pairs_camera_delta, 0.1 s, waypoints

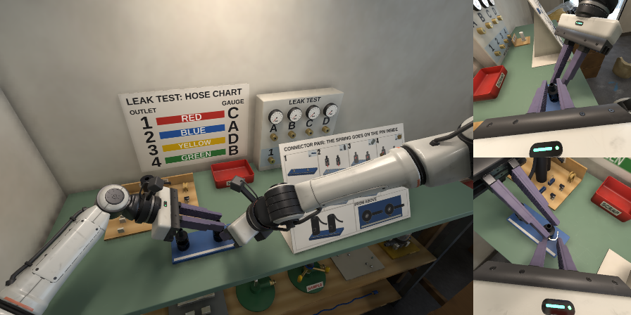R -21 204 602, -41 46 78, 69 -41 60, 24. L -51 172 591, 83 30 47, 26 55 -80, 24. Base. Camera 557, 0 -83 -56

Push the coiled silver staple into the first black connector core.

R: position x=+1 y=+1 z=-1 grip=-6 | L: position x=+0 y=+0 z=+0 rotation rx=-0.1 ry=-0.6 rz=-0.2 | base forward=+0 left=+0 turn_left=+0.0
